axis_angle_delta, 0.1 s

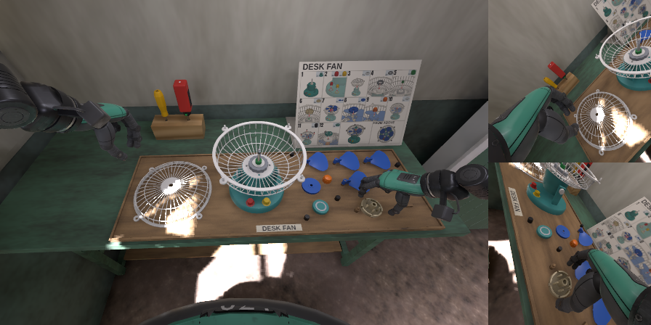R 396 -383 883, 0 0 -100, 73 68 0, 70, tips 14 4 125, 24 89 125, 7 90 125, -10 40 66, -22 39 59. L 410 254 1090, 0 0 -100, -98 22 0, 23, tips 15 -28 124, 24 -66 125, 7 -65 126, -10 -40 66, -21 -39 60. Base. Head 0 49. Camera 88 0 1426, 64 0 -77, 0 -100 0

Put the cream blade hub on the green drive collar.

right position: 0.0 0.0 -0.1; thumb: 0.0 0.0 0.0; index: 0.0 0.0 0.0; middle: 0.0 0.0 0.0; ring: 0.0 -0.1 0.0; little: 0.1 0.0 0.0
left position: 0.0 0.0 0.0; gripper: 2.2; thumb: 0.0 0.0 0.0; middle: 0.0 0.0 0.0; ring: 0.0 -0.1 0.0; little: 0.0 0.0 -0.1
base: 0.0 0.0 0.0
